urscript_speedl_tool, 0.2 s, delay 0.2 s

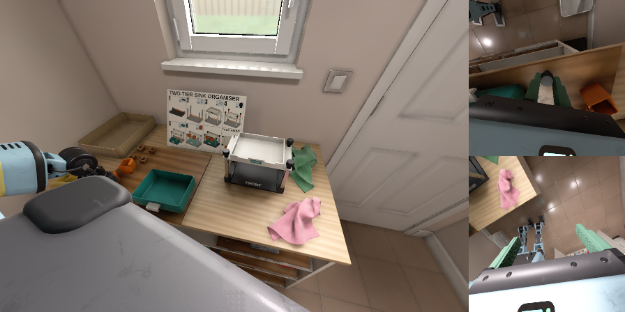R 381 124 26, 0 100 1, 89 1 -46, 110. L -455 537 318, 1 100 1, -79 0 61, 25. Base. Head 27 44. Camera 582, 0 70 72, 100 0 0

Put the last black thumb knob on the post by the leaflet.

speedl(in_tool([0.000, 0.000, 0.000, 0.00, 0.00, 0.00]), a=5) # right
rq_move(0) # right
speedl(in_tool([-0.096, -0.045, -0.175, 0.00, 0.00, -0.54]), a=5) # left
rq_move(254) # left
set_base([0.000, 0.000, 0.00])
set_head([0.00, 0.00])
